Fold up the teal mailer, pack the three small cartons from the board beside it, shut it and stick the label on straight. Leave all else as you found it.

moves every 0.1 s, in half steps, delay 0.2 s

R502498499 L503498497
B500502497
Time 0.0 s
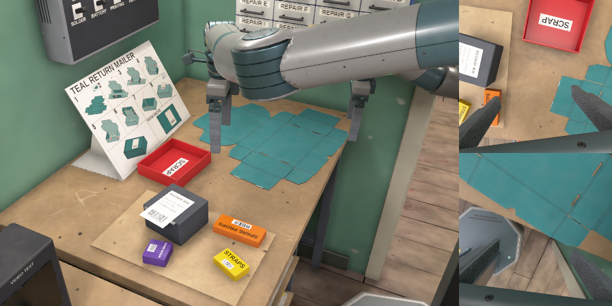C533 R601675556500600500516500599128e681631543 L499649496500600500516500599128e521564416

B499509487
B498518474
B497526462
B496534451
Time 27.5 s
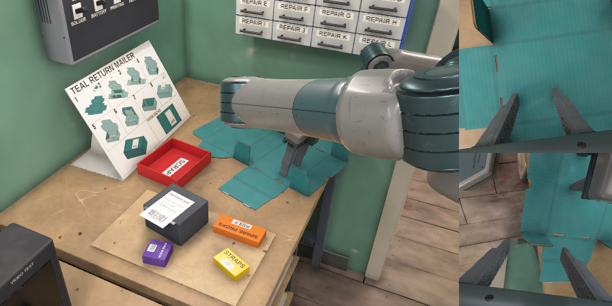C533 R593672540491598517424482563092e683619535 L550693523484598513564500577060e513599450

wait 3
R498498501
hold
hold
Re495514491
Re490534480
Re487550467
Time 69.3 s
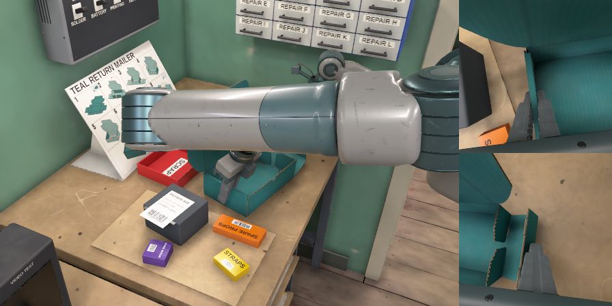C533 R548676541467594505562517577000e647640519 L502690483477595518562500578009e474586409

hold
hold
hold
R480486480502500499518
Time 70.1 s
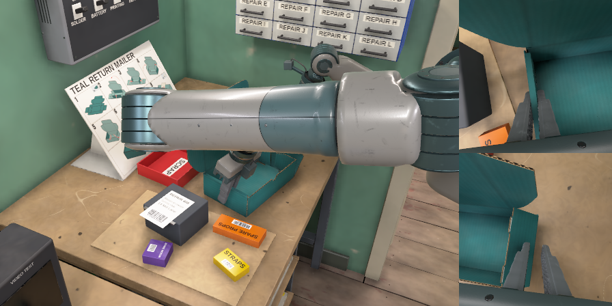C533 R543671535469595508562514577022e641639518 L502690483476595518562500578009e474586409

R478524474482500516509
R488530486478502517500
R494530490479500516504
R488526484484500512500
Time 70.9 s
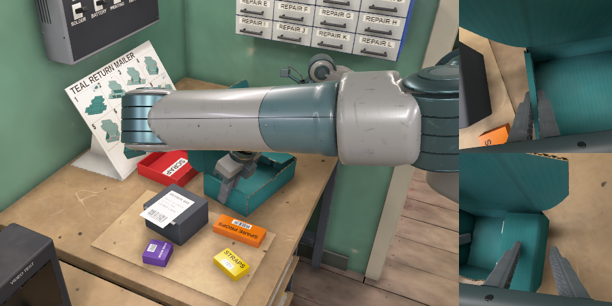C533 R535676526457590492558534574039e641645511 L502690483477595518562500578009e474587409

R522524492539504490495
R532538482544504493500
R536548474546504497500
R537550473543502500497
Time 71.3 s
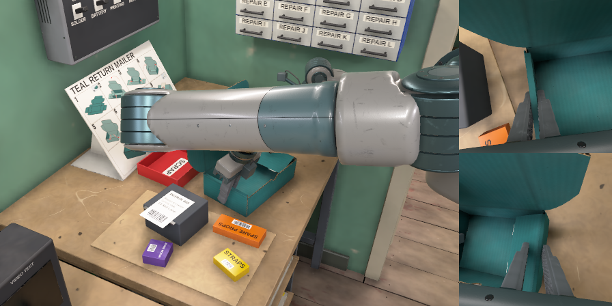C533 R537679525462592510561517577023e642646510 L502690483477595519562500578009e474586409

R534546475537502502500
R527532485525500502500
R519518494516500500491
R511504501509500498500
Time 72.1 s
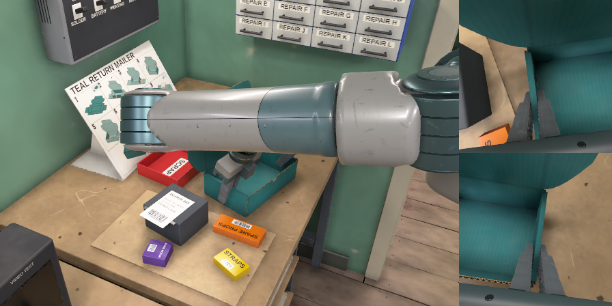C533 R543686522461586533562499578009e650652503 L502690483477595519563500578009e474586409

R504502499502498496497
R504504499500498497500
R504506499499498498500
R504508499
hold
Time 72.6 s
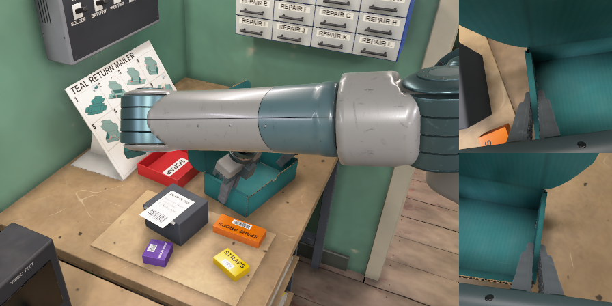C533 R543686522461586533563498578008e651652503 L502690483477595519563500578009e474586409

hold
hold
L500506497499498498515
L500494497
L500454503500500500500e493470501
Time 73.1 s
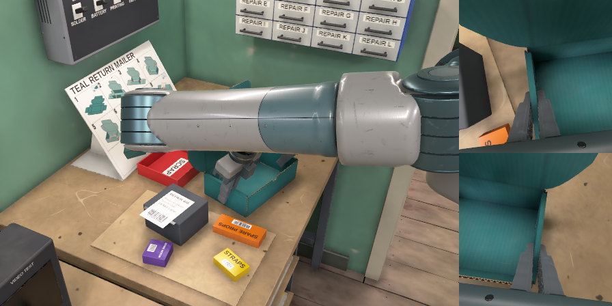C533 R543686522461586533563499578008e651652503 L502691483477596518563500578024e474587409

L501416504500504500500e485444495
L503396503507504496500e479432482
L507396508513502491493e474442461
L534416539523500480500e482470468
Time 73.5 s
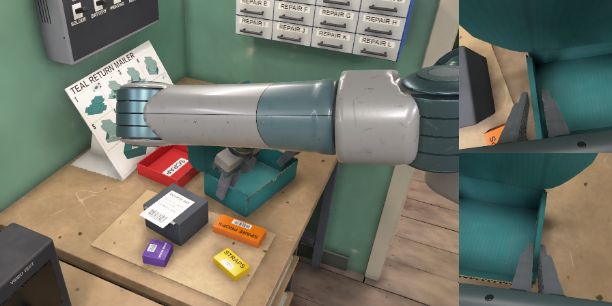C533 R543686522461586532562499578008e651652503 L502679484479596521564498577024e472580408

L564442579533502471488e497504487
L586472616539502466500e511534512
L590494636542502463497e521556527
L588510646541502462500e529572533
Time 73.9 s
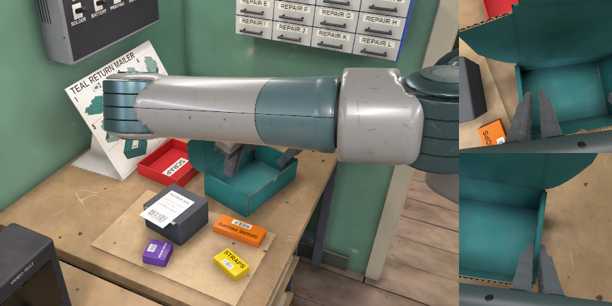C533 R543686522461586533562499578008e651652503 L509670493491593534563479575012e471578404

L584522644542502460492e536584535
L579552630542504460500
L572582607541504459500
L554598570535504464500
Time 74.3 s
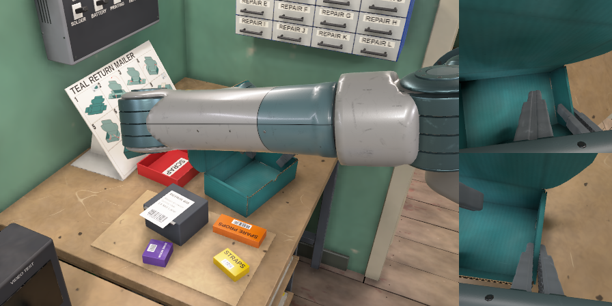C533 R543686522461586532562499578008e651652503 L523673516511584554556450566000e476590410

L534590542529502472500
L521566524520500483500
L518542521
L516522518
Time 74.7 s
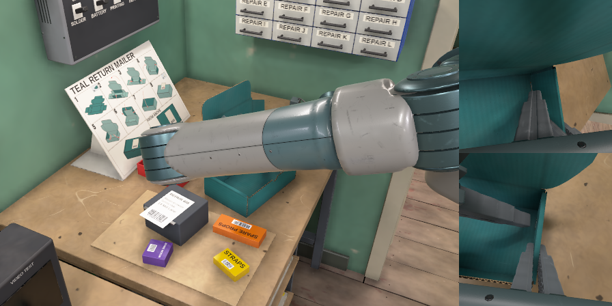C533 R543686522461586532562499578008e651652503 L530688526526571566546431556000e482606410

R504508499 L512514514
L508518506e509504516
L508524506e512506516
L508526506e512508516
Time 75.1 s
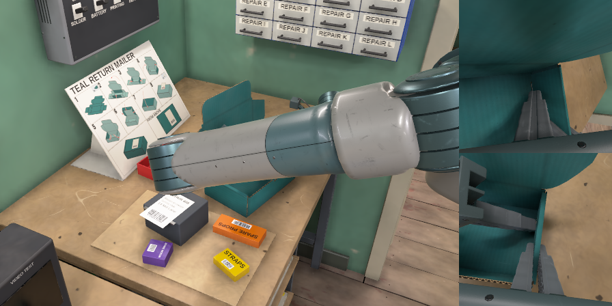C533 R543686522461586533562499578008e651652504 L532690528527569568545429554000e484609411

Le512508514
hold
R503506497499498498513
R504500499
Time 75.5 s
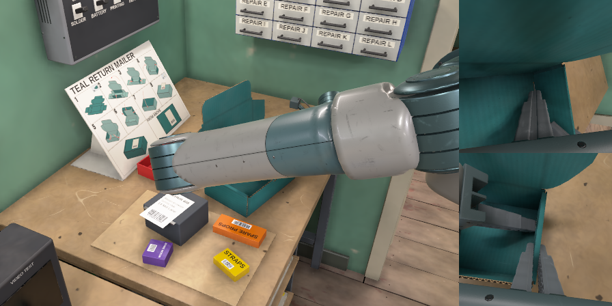C533 R543686522461586533563498578008e651652504 L531692528527568568545429554000e485609411

R506488500499500498515
R508448501498502501500
R512420495498504501500
R509408495498504501500
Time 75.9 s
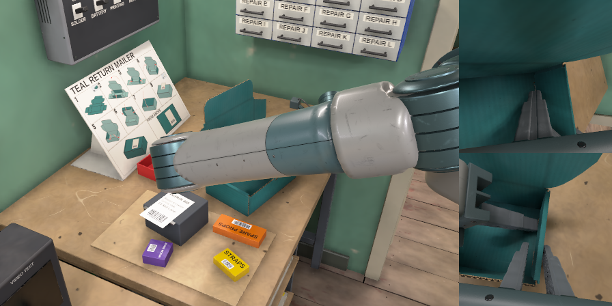C533 R544684522462587532563499578026e651651504 L532692529527568568545429554000e485609412

R506420498498504501490
R504450499
R502480499500500500484
R500504497
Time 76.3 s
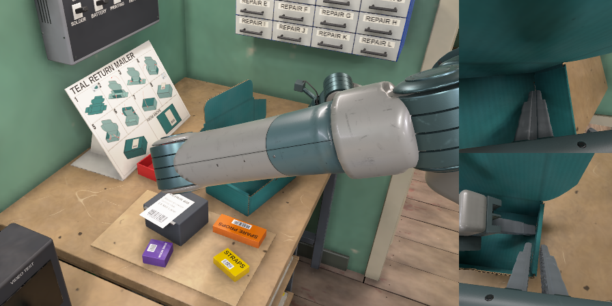C533 R545671521461587532564500577016e648649507 L532692529527568568545428554000e485609412

R500518497
R502530499
R502538499
R500538500
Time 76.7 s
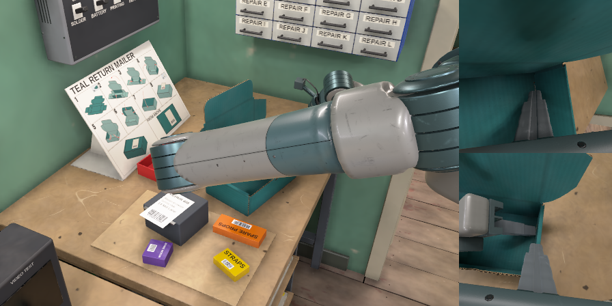C533 R545674521462587532564500577000e648650506 L532692529527568568545429554000e485609412

R503534500
R503534500e509504498
Re506502500 L504508499
L507502502
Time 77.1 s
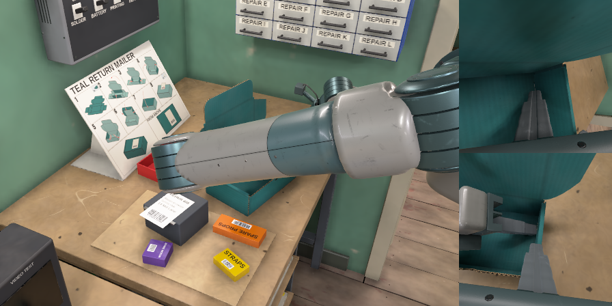C533 R545675521460586533564500577000e649650505 L532692529526568568545429554000e486610412

L510496505
hold
L508494503
L504492499
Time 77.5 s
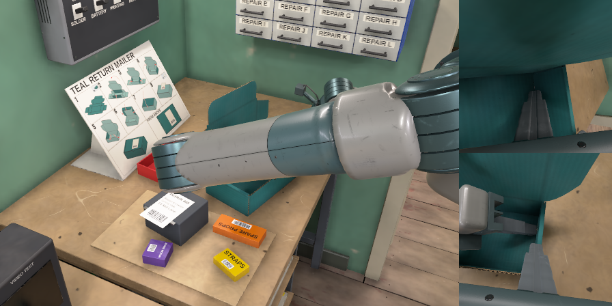C533 R545676521460586533564500577000e649650505 L532692529526569568545430555000e486609413

L499490493
L498490491
L499492493
hold
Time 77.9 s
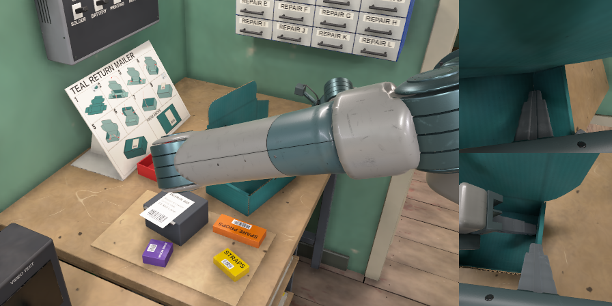C533 R545676521460586533564500577000e649650505 L532690528526569568545429555000e485609412

hold
hold
hold
hold
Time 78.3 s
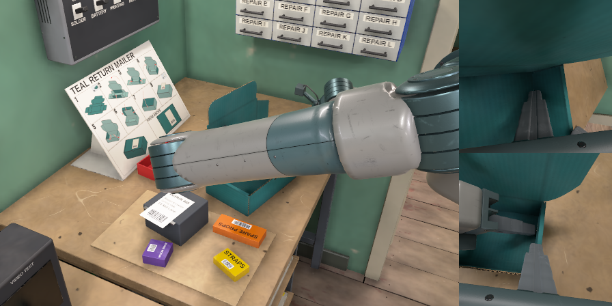C533 R545676521460586533564500577000e649650505 L532690528527569567545429555000e484608411

R503500500 L490462474494500505500
R504474502 L481424448486500512510
R505456503 L472392426480500517507e443414462
R509446511499500498510 L472384413480502520500e443396465
R530460535499500498509 L463398400482510521503
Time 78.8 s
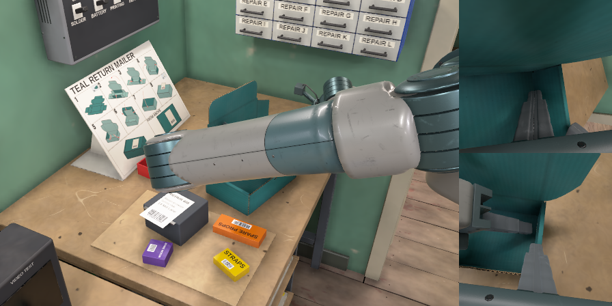C533 R545675521461587532564500577000e648650507 L530684524524572565547433557010e479602407

R551482567496500495507 L449420390484518524516
R565500592495500494500 L433452381486530526500
R570506604495500494512 L422478377488538526509e457408418
R574508605495500494500 L416494374490544525500e465416414
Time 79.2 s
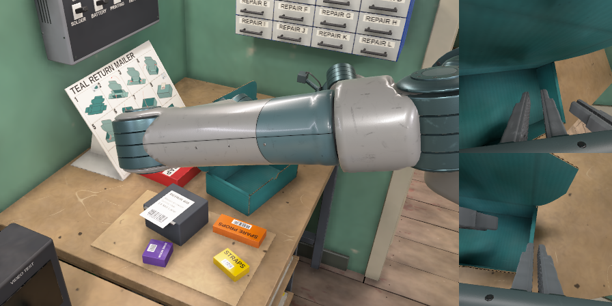C533 R551669530463588531564500577017e653646512 L521667506517581556561447559020e470586398

R573508601495500494504 L412500372490546525509e471424409
R564506588 L412502372491546524500e478434408
R549504568496500495500 L412502372493546525509e483438408
R533504543 L412502372493544525500
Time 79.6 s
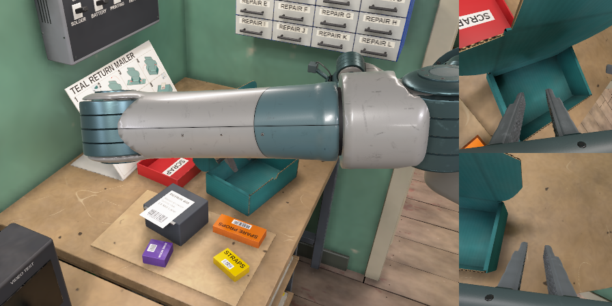C533 R562670546466590528564500577029e664641519 L507667486518586547580460544038e465573382

L410502374491544526509
L410502374491544526500
R503498500 L410502374491546526510e503468409
L410504374490546525500e506470410
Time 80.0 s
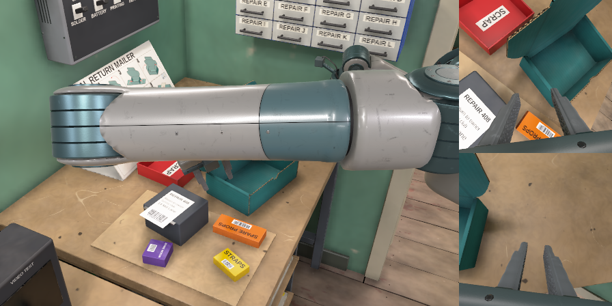C533 R566671552467591526564500577029e667639521 L492667466516590540593473524056e463566366

L409502375491546526509e510476409
L410502376491544526500e516496403
L413506377493544525506e521510402
L420524387491540524500e519516419
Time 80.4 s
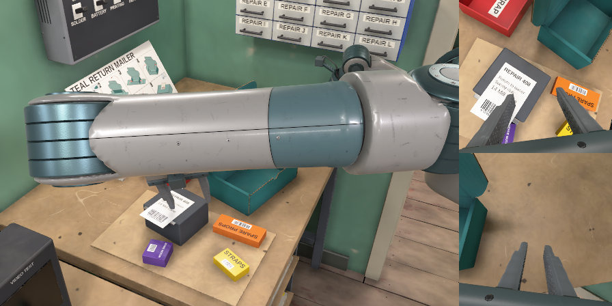C533 R566671552467591527564500577029e667639521 L479668448512593533599486503075e464562350

L429550400493534519500e515520447
L453566435495524515500e505522485
L475570466e498520510
L494550490e496520517
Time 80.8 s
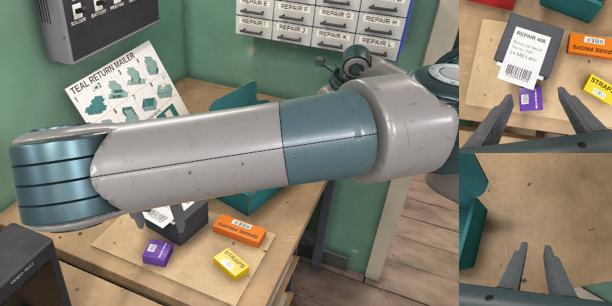C533 R566671552467591527564500577029e667639520 L465672431507596528598498481081e467565339

Le496512517
hold
hold
hold
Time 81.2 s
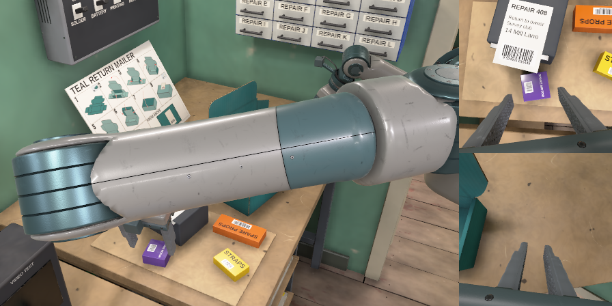C533 R566671552467591527564500577029e667639521 L463681428506596527597500477081e467567340

hold
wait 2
R506500500 L502496499
hold
hold
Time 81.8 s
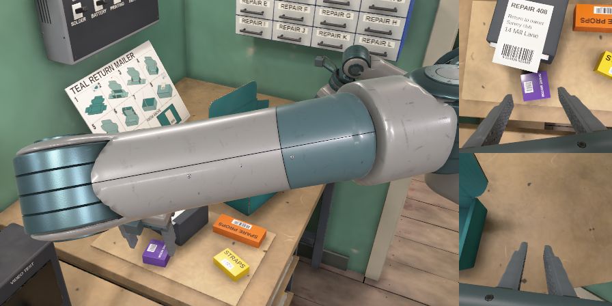C533 R566671552467591527564500577029e667639521 L463681428506596527597500478081e467567340

R503498500 L503496500
hold
hold
L505526506
L508550512
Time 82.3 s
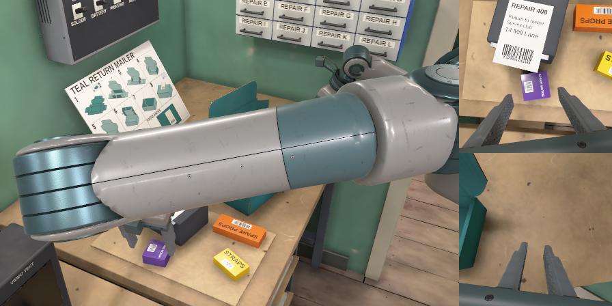C533 R567671552467591527564500577029e668639521 L463680428506596527597500478081e467567340

L509562513
L509554513
L507534508500500500500
hold
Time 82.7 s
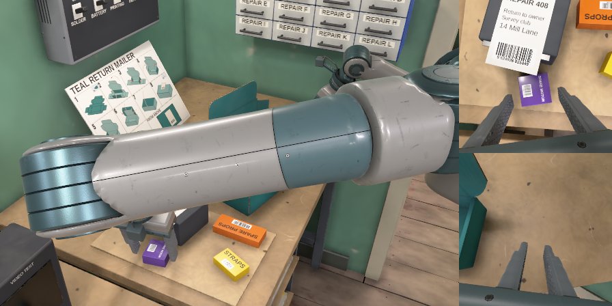C533 R566671552467591527564500577029e668639521 L464690430506596527597500478081e466571345

hold
L503498500500500500482
hold
hold
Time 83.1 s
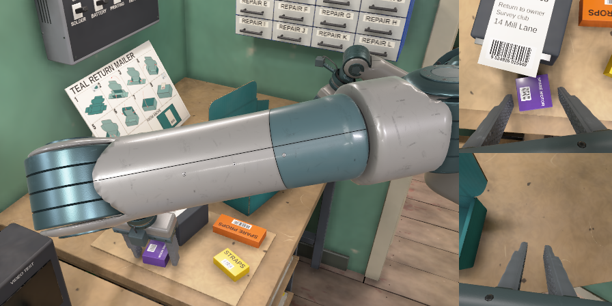C533 R567671552467591527564500577029e668639521 L464691430506596527597500478064e466572346

hold
L502498499500500500480
hold
hold
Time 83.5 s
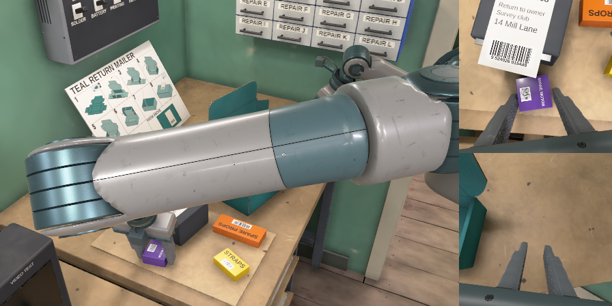C533 R566671552467591527564500577029e668639521 L464691431506596527597500478054e466572347

hold
L502492499
L499462487
L497428479
L497400476e511454443
L501390483e510454454
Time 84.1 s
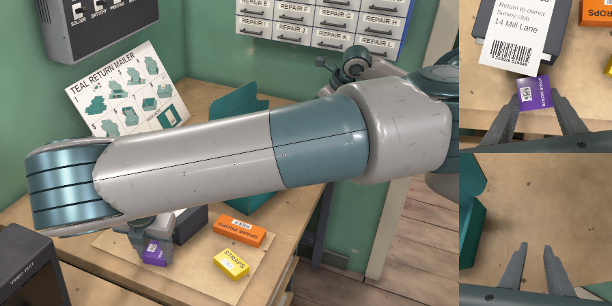C533 R566671552467591527564500577029e668639521 L464688430506596527597500478054e466570343

L503400492
L503420497
L503450500
hold
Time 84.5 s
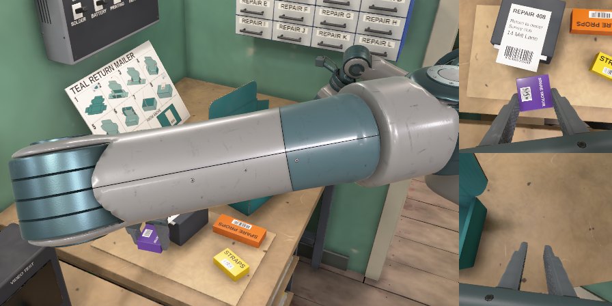C533 R567671552467591527564500577029e668639521 L463672427506596527598500478054e468563335

hold
hold
hold
L526496536500488500500
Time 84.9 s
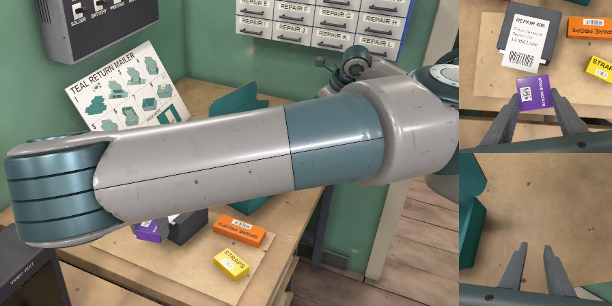C533 R566671552467591527564500577029e668639521 L463668427506596527597500478054e468562334

L549496574500476500500
L570498604500466500500e472500602
L576498614500464500500
L579498617501462502500
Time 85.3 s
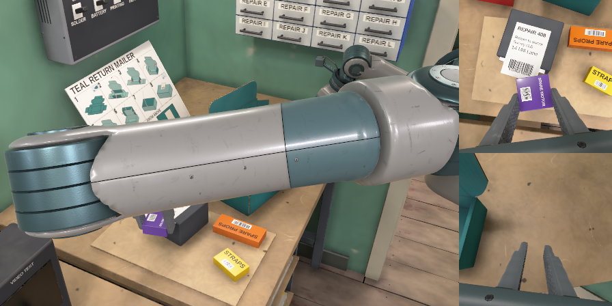C533 R566671552467591527564500577029e668639521 L469668436504596527599500488054e466563342

L579496614501462502500
L579496614503460500500
L579496614502460499500e496518641
L577498616502460499500
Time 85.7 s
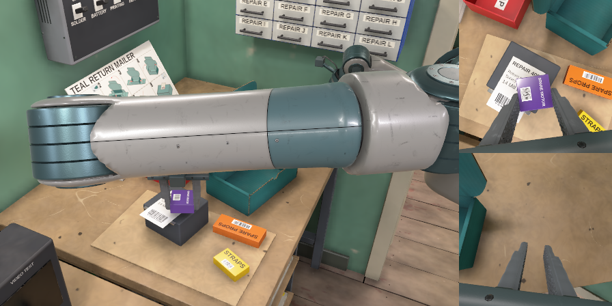C533 R566671552467591527564500577029e668639521 L481668454497596527600500509054e463565363

L577498616500462500500
L577498616501462502500
L576496614503462500500e531526648
L578496613503460500500e540522649
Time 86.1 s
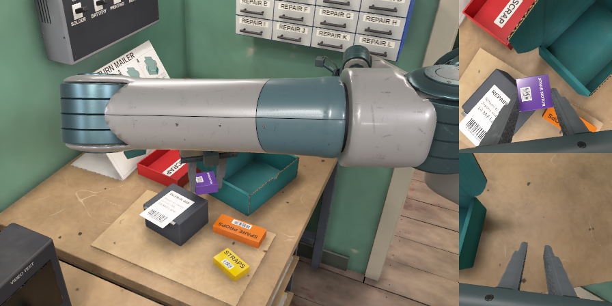C533 R567671552467591527564500577029e668639521 L494668473492596525595500531054e465568386

L578496613503460500500
L578498613500462500500
L578498613500462500500
L576498611500462500500
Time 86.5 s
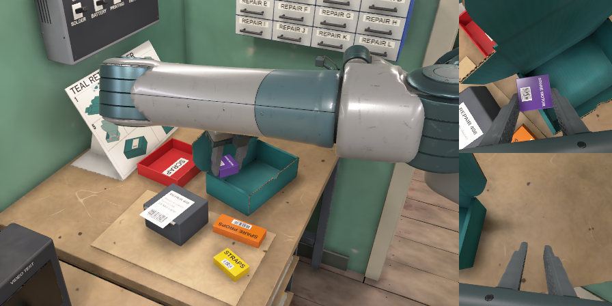C533 R567671552467591527564500577029e668639521 L507668494486596523585500553054e472572410

L576498611503462500500e582520633
L577502608503462500500e590524626
L574510603503464500500e592528614
L555528574501472502500e577536584
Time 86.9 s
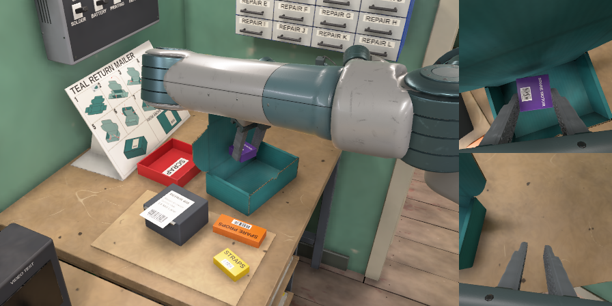C533 R567671552467591527564500577029e668639521 L520668512481596519571500570054e484576431

L531546545
L512564516
L503574503
L500580497
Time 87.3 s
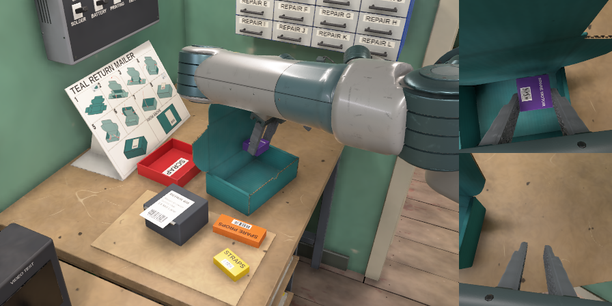C533 R567671552467591527564500577029e668639521 L526675520479596517564501577054e495582442

L500580497e522550504
L502570499
L502554499
L500532497
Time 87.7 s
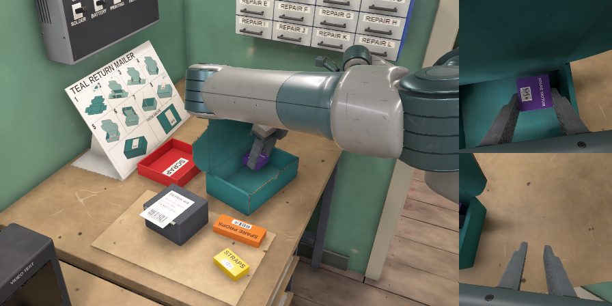C533 R567671552467591527564500577029e668639521 L526689521479596517564500577054e498590442

L499514496502500499500
hold
hold
hold
